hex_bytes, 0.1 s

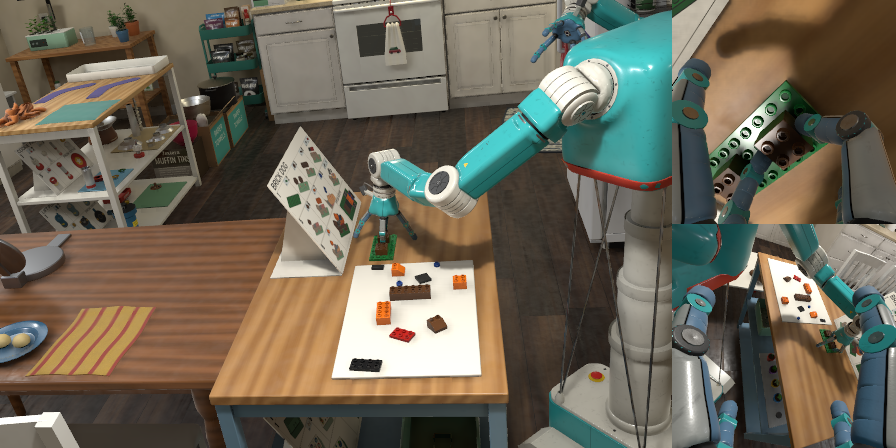R 515 494 1808, -49 48 -73, -71 27 66, 126, tips 0 -73 123, 72 0 123, 0 72 123, -72 0 123. L 7 891 1668, -11 99 2, 15 0 99, 29, tips 0 21 121, 75 0 122, 0 -21 122, -83 0 119. Base. Camera 912, -6 45 89, 99 14 0

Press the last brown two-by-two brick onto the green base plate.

8008008008008008000008008008008008008008008008008008008007FC8017F7800800800BEB800800800800800800800800800800800800800800800
